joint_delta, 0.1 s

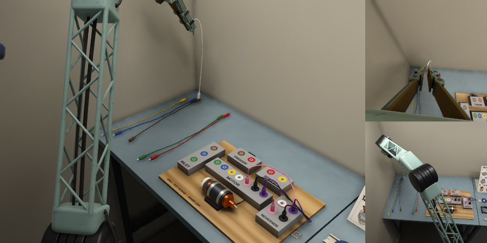R joints 47 32 68 -26 60 56, 603 -802 405, -3 -52 -86, -100 6 0, 11. Torso joints 28. Camera -551 133 897, 67 -51 -55, -62 -78 -4

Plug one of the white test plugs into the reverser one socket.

R511487511489504517489
